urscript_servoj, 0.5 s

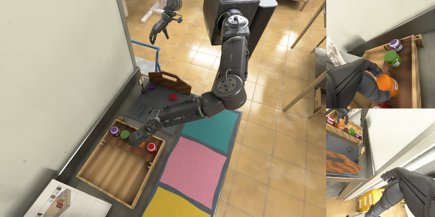R joints 138 13 -139 140 46 -43 124, 378 -29 222, 0 0 -100, 92 39 0, 81, tips 13 -10 103, 18 89 104, 3 90 105, -11 90 102, -24 88 86. L joints 81 79 -110 82 66 -28 40, 510 538 82, 0 0 -100, -96 -29 0, 37, tips 13 -12 104, 20 -62 105, 5 -62 105, -9 -35 47, -18 -35 43. Torso joints 842. Base. Camera 381 839 857, 0 -53 -85, -100 5 -3
servoj([2.4016, 0.2191, -2.4225, 2.4514, 0.7956, -0.7523, 2.1564]) # right
rq_move(0) # right
set_thumb([0.013, -0.010, 0.103]) # right
set_index([0.018, 0.089, 0.104]) # right
set_middle([0.003, 0.090, 0.105]) # right
set_ring([-0.011, 0.090, 0.102]) # right
set_little([-0.024, 0.088, 0.086]) # right
servoj([1.4176, 1.3749, -1.9225, 1.4373, 1.1566, -0.4949, 0.6922]) # left
rq_move(138) # left
set_thumb([0.013, -0.012, 0.104]) # left
set_index([0.020, -0.062, 0.105]) # left
set_middle([0.005, -0.062, 0.105]) # left
set_ring([-0.009, -0.035, 0.047]) # left
set_little([-0.018, -0.035, 0.043]) # left
set_torso([0.842])
set_base([0.000, 0.000, 0.0000])

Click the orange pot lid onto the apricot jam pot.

servoj([2.4014, 0.2182, -2.4225, 2.4501, 0.7965, -0.7515, 2.1558]) # right
servoj([1.4028, 1.3640, -1.9258, 1.4240, 1.1510, -0.4785, 0.7024]) # left
rq_move(190) # left
set_thumb([0.017, -0.056, 0.086]) # left
set_index([0.018, -0.038, 0.098]) # left
set_middle([0.004, -0.039, 0.096]) # left
set_base([0.000, 0.000, 0.0002])
